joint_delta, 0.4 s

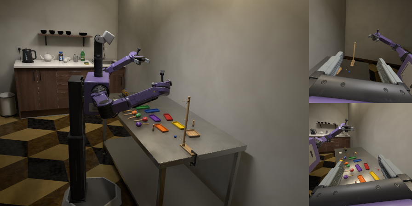R joints 106 86 94 98 148 84 -108, 465 -288 1305, 16 98 -7, 96 -14 26, 94. L joints 149 96 65 112 141 70 -70, 421 272 1355, 33 -94 -7, -94 -33 -4, 94. Torso joints 780. Base. Camera 123 -1789 1669, 19 93 -31, 98 -18 7

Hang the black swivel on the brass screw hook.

R500501500501500500500500 L501502501502499500502500 B516498358
